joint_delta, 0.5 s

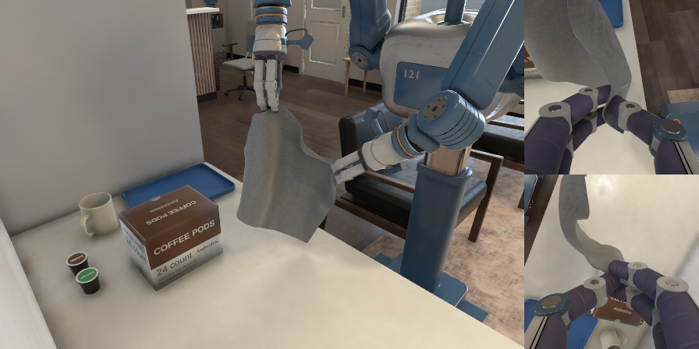R joints 154 -12 75 23 -63 -31, 687 -86 366, 21 20 -96, 83 47 28, 0, tips 0 -1 142, 12 5 146, -12 3 145. L joints 144 0 100 63 -58 -51, 617 48 239, 5 -75 -66, -98 7 -16, 0, tips 0 4 146, 12 -4 147, -12 -4 147. Torso joints 833. Camera 1153 421 595, -57 -66 -49, -75 66 -3

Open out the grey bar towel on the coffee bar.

R431491461476568487500t500514491i500484492m500488493 L545492356192578824501t500476485i500519490m500519490
